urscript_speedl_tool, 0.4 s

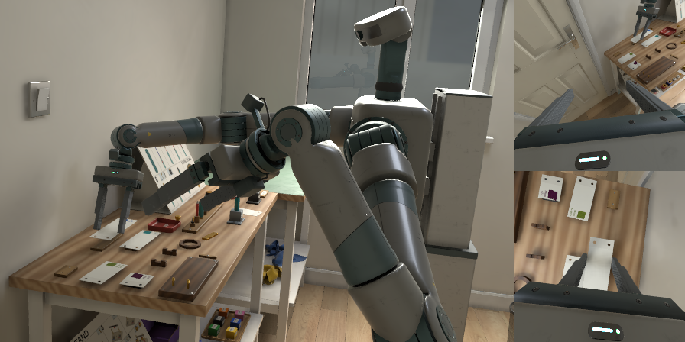R -375 509 1446, -8 93 -36, -98 -1 19, 59. L -109 261 882, -69 59 40, 59 15 79, 128. Base. Camera 1349, 1 22 98, 100 -7 0

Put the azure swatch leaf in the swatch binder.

speedl(in_tool([0.116, -0.190, 0.010, 0.01, 0.00, 0.01]), a=5) # right
rq_move(144) # right
speedl(in_tool([0.000, 0.000, 0.000, 0.00, 0.00, 0.00]), a=5) # left
rq_move(0) # left
set_base([0.000, 0.000, 0.000])
